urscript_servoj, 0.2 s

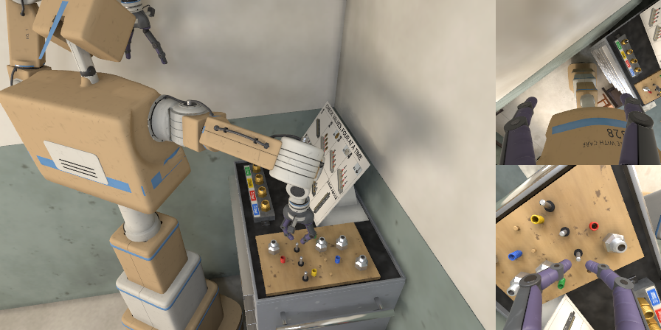R joints 76 105 -116 116 -51 -13 6, 120 -539 77, 0 0 -100, 0 100 0, 21, tips 0 -19 146, 0 19 147. L joints 167 -5 -128 87 -40 79 -78, 296 60 535, 0 0 -100, 0 -100 0, 126, tips 0 75 146, 0 -74 147. Torso joints 755. Base. Camera -552 -729 941, 69 36 -63, 42 -91 -6
servoj([1.3205, 1.8370, -2.0323, 2.0330, -0.8978, -0.2352, 0.1028]) # right
rq_move(213) # right
set_thumb([0.000, -0.019, 0.146]) # right
set_index([0.000, 0.019, 0.147]) # right
servoj([2.9162, -0.0795, -2.2371, 1.5189, -0.7053, 1.3738, -1.3662]) # left
rq_move(0) # left
set_thumb([0.000, 0.075, 0.146]) # left
set_index([0.000, -0.074, 0.147]) # left
set_torso([0.755])
set_base([0.000, 0.000, 0.0000])

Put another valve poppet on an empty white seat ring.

servoj([1.3165, 1.8255, -2.0495, 2.0224, -0.8753, -0.2380, 0.0999]) # right
set_index([0.000, 0.020, 0.147]) # right
set_base([0.000, 0.000, 0.0003])
